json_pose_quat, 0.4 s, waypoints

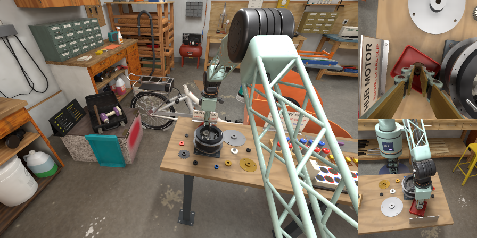R 897 372 41, 0 0 -100, -99 -16 0, 18. Base. Camera 61 241 732, 74 29 -60, 36 -93 0
{"arm": {"position": [0.897, 0.372, 0.041], "rotation": [0.001, 0.761, -0.649, 0.000], "gripper": 0.018}, "base": [0.000, 0.000, 0.000]}

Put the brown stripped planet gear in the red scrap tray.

{"arm": {"position": [0.897, 0.372, 0.040], "rotation": [0.000, 0.762, -0.648, 0.001], "gripper": 0.034}, "base": [0.000, -0.001, 0.000]}
